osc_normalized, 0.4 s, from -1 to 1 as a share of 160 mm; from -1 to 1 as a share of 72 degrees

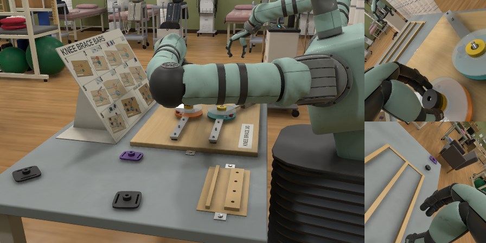R 493 -480 121, 0 0 -100, 100 0 0, 42, tips 13 12 105, 18 67 105, 3 67 105. L 503 33 71, -1 2 -100, -2 100 2, 32, tips 13 -17 105, 20 -63 106, 5 -62 106. Base. Camera 72 1031 432, 38 -85 -37, -91 -41 -1

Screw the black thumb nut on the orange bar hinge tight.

[0.000, 0.000, 0.000, 0.000, 0.000, 0.000, -0.05, 0.000, 0.000, 0.000, 0.000, 0.000, 0.000, 0.000, 0.000, 0.000, -0.002, 0.000, 0.000, 0.001, -0.003, 0.595, 0.17, 0.000, 0.000, 0.000, 0.000, 0.008, 0.000, 0.000, 0.000, 0.000, 0.000, 0.000, 0.000]
